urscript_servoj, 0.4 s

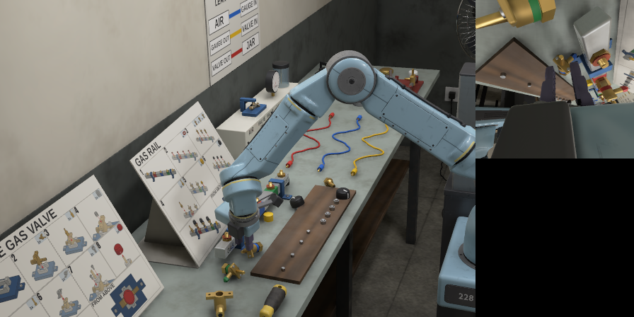R joints 76 48 9 93 -49 54 -40, 195 -544 54, -29 -8 -95, -30 -94 17, 22. Torso joints 529. Base. Camera 1588 69 925, -84 -38 -39, -39 92 -5
servoj([1.3301, 0.8447, 0.1616, 1.6181, -0.8523, 0.9432, -0.6921])
rq_move(177)
set_torso([0.529])
set_base([0.000, 0.000, 0.0000])

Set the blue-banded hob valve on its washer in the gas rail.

servoj([1.3349, 0.8880, 0.1444, 1.6004, -0.8544, 0.9096, -0.6704])
